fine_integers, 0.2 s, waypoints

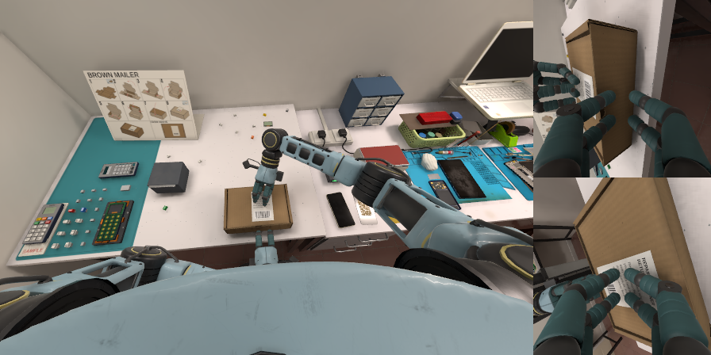R 364 -7 894, -57 26 -78, 71 -32 -63, 5, tips 18 -10 131, 19 10 131, -19 11 131, -19 -10 131. L 240 -9 857, 79 0 -61, -61 0 -79, 16, tips 19 16 131, 19 -16 131, -19 -16 131, -19 16 131. Base. Camera 114 -5 1486, 50 -4 -87, -8 -100 0
36435,-677,89381,-21272,-13641,4791,456,1842,-1037,13094,1857,1039,13116,-1857,1074,13138,-1857,-1031,13109,24039,-877,85721,-16718,16780,-8203,1595,1860,1624,13121,1857,-1591,13112,-1857,-1611,13140,-1857,1609,13117,0,0,0

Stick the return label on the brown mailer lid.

34275,-719,88807,-22493,-14268,3906,3440,1842,-994,13036,1857,3996,13567,-1857,3234,13602,-1857,-969,13142,25270,-882,84306,-16754,16844,-8169,1621,1860,1665,13110,1857,-1599,13090,-1857,-1628,13097,-1857,1625,13073,-69,-54,-2
